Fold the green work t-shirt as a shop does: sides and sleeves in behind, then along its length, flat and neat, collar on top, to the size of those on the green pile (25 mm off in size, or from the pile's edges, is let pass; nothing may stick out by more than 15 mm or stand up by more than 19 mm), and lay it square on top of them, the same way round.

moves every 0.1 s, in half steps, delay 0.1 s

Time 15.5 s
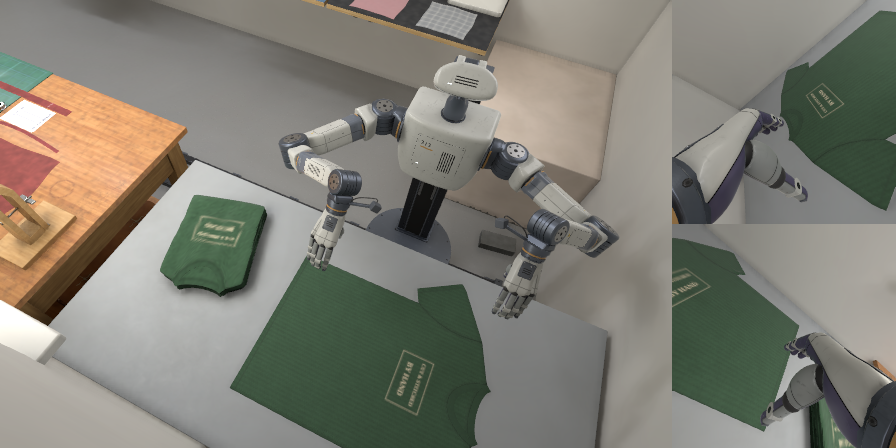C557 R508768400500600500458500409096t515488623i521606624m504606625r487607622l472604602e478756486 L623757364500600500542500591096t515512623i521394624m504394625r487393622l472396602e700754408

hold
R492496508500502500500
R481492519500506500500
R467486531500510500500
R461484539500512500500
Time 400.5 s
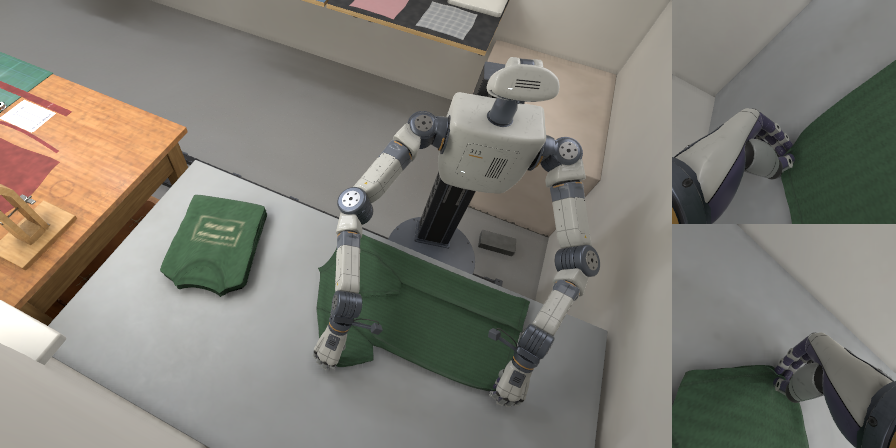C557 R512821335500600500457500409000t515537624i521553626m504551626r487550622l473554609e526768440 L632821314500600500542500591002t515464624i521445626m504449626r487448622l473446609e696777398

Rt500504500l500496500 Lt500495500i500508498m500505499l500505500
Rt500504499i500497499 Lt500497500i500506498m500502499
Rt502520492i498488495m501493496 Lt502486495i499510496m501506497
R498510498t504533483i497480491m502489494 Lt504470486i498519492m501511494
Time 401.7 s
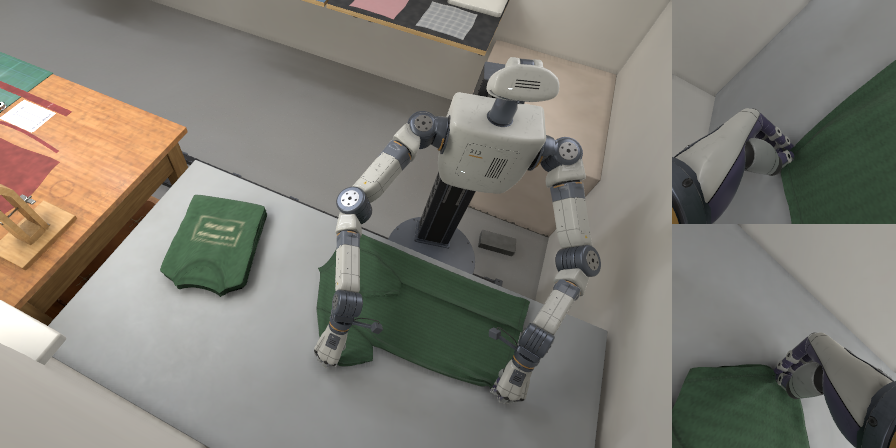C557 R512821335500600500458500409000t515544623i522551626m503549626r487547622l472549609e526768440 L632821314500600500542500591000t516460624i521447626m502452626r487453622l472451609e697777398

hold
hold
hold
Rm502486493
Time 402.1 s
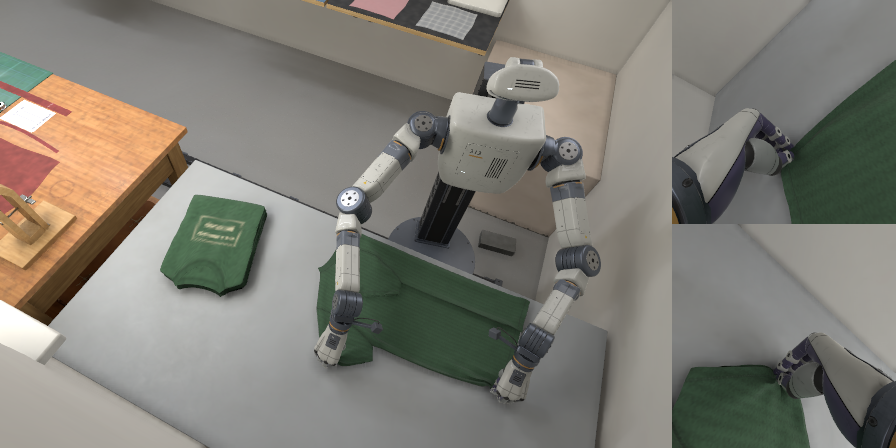C557 R512821335500600500457500409000t515544622i522550626m503549626r487547622l472549609e526768440 L632821314500600500542500591000t516460624i521447626m502452626r487453622l472451609e697777398

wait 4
R500508498
R500496500 L500502498500500500500
R500482500500498500500 L500492500498500500500
R500468502 L500486500
R502460506496500502500 L502484502496500500500
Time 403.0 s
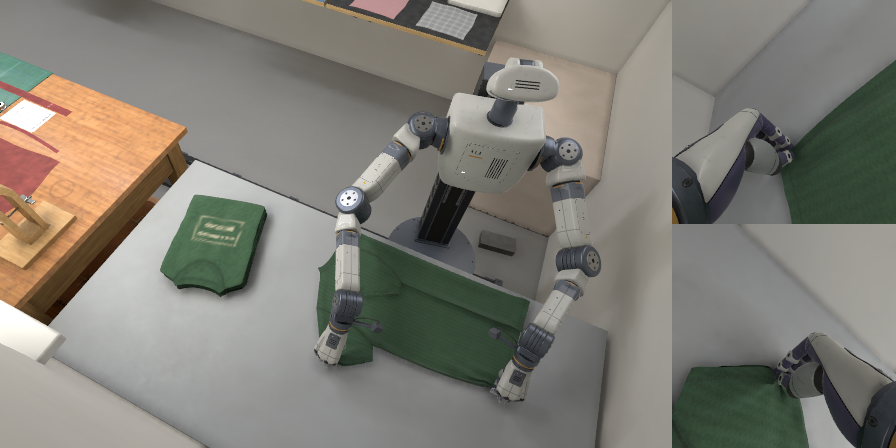C557 R511819335500600500458500409000t515545622i522550625m503549626r487547622l472549609e524767441 L632821314500600499542501591000t516460624i521447626m502453625r487453622l472451609e698777398

R504460510 L502482504496500502500
R504460514496500502500 L502484506496500502500
R508460516496500502500 L502484506496500502500
R511460522496500502500 L504484506494500502500
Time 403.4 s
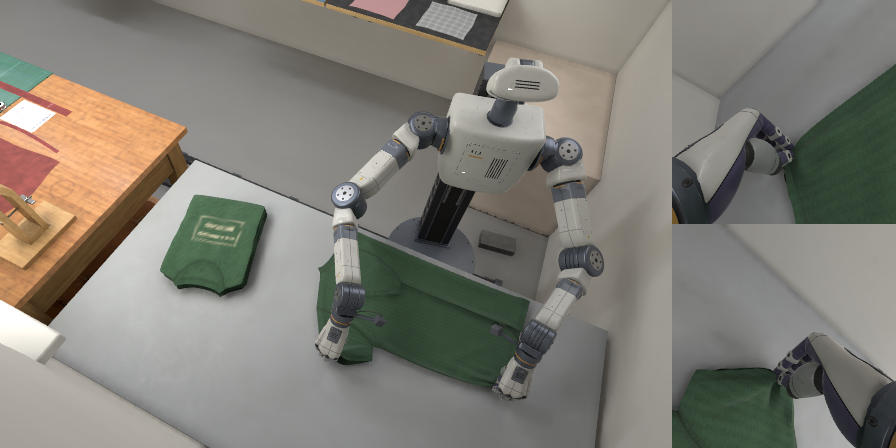C557 R512811338498600497458496409000t515545622i522550625m503549626r487547622l472549609e520765445 L632817315499600497542503591000t516460624i521447626m502454625r487453622l472451609e701777399

R513458526494500502500 L504482510494500502500
R513458532494500502500 L504482512494500504500
R515460536494500502500 L506482512494500504500
R519462539494500502500 L506484512494500502500
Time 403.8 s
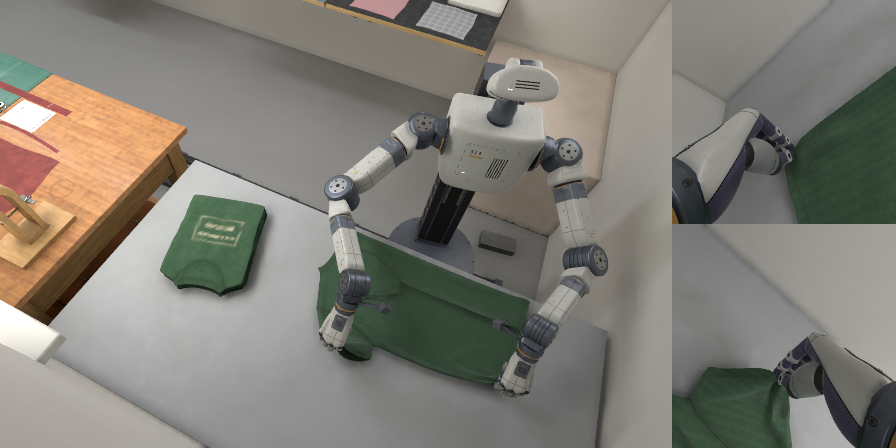C557 R515802343496600493458492410000t515545622i522550625m503549626r487547622l472549609e514764452 L633814317497600492542508590000t516460624i521447626m502454625r487453622l472451609e705778400

R521462543494500502500e469486539 L506484516494500502500
R521464545494500502500 L508486516494500504500m503510494
R521468549494500502500 L509486518494500504500
R523472551494500502500 L509488518494500502500
